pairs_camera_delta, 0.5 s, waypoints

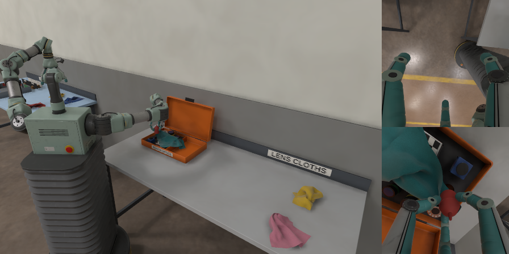R -253 13 1953, -1 90 43, -80 -27 54, 35, tips 0 -18 146, 27 15 146, -24 13 146. L -935 -320 1743, -1 90 43, 100 1 -1, 142, tips 0 82 147, 71 -41 147, -71 -41 147. Base. Camera 966, 1 -90 -43

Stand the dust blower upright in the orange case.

R: position x=-1 y=+27 z=+12 rotation rx=+0.1 ry=+0.0 rz=+0.0 grip=-15 thumb thumb_x=+0 thumb_y=+12 thumb_z=-5 index index_x=-18 index_y=-10 index_z=-7 middle middle_x=+17 middle_y=-9 middle_z=-7 | L: position x=+0 y=+0 z=+1 rotation rx=+0.0 ry=+0.1 rz=-0.1 | base forward=+0 left=+0 turn_left=+0.0
